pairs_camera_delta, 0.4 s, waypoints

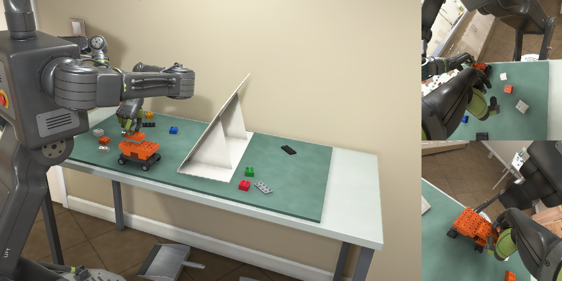R -276 -23 1298, -4 89 46, -36 41 -84, 8, tips 18 31 107, 18 63 108, 7 45 62, -10 43 56, -22 42 51. L -429 -154 1421, -5 89 45, -35 -44 83, 12, tips 18 -28 106, 18 -66 107, 7 -44 74, -10 -40 66, -21 -39 60. Base. Camera 693, 4 -89 -45

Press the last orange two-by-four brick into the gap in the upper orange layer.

R: position x=-7 y=+8 z=+10 rotation rx=-0.2 ry=-0.5 rz=-0.9 grip=-8 thumb thumb_x=+0 thumb_y=+8 thumb_z=-4 index index_x=+1 index_y=-8 index_z=-4 middle middle_x=+0 middle_y=+0 middle_z=+0 ring ring_x=+0 ring_y=-1 ring_z=+0 little little_x=+0 little_y=+0 little_z=+0 | L: position x=+0 y=+0 z=+0 rotation rx=+0.1 ry=+0.0 rz=+0.0 grip=+1 thumb thumb_x=+0 thumb_y=+0 thumb_z=+0 index index_x=+0 index_y=+0 index_z=+0 middle middle_x=+0 middle_y=+0 middle_z=+0 ring ring_x=+0 ring_y=+0 ring_z=-1 little little_x=+0 little_y=+0 little_z=+0 | base forward=+0 left=+0 turn_left=+0.0
